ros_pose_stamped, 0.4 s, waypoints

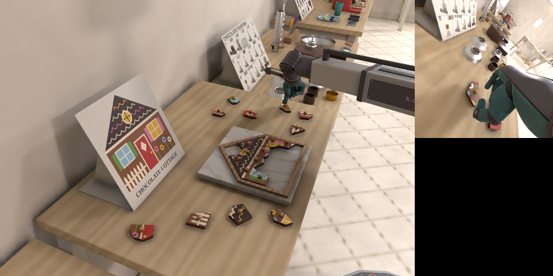R 730 -127 48, -1 1 -100, 33 -94 -1, 10, tips 17 27 104, 17 69 105, 6 36 87, -9 31 78, -18 32 70. Base. Camera 29 1027 721, 59 -59 -55, -69 -72 4
pose: {position: {x: 0.7298, y: -0.1271, z: 0.0477}, orientation: {x: -0.986, y: -0.166, z: 0.003, w: 0.005}}
gripper: {position: 0.0104}
thumb: {thumb_x: 0.0173, thumb_y: 0.0270, thumb_z: 0.1039}
index: {index_x: 0.0174, index_y: 0.0689, index_z: 0.1052}
middle: {middle_x: 0.0061, middle_y: 0.0360, middle_z: 0.0866}
ring: {ring_x: -0.0087, ring_y: 0.0314, ring_z: 0.0783}
little: {little_x: -0.0180, little_y: 0.0321, little_z: 0.0699}
base: {forward: 0.0000, left: 0.0000, turn_left: 0.000}

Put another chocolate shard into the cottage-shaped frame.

pose: {position: {x: 0.7405, y: -0.1399, z: 0.0289}, orientation: {x: -0.984, y: -0.179, z: 0.000, w: -0.001}}
gripper: {position: 0.0103}
thumb: {thumb_x: 0.0174, thumb_y: 0.0263, thumb_z: 0.1045}
index: {index_x: 0.0169, index_y: 0.0691, index_z: 0.1050}
middle: {middle_x: 0.0060, middle_y: 0.0363, middle_z: 0.0867}
ring: {ring_x: -0.0086, ring_y: 0.0314, ring_z: 0.0776}
little: {little_x: -0.0175, little_y: 0.0320, little_z: 0.0698}
base: {forward: -0.0001, left: 0.0000, turn_left: 0.000}
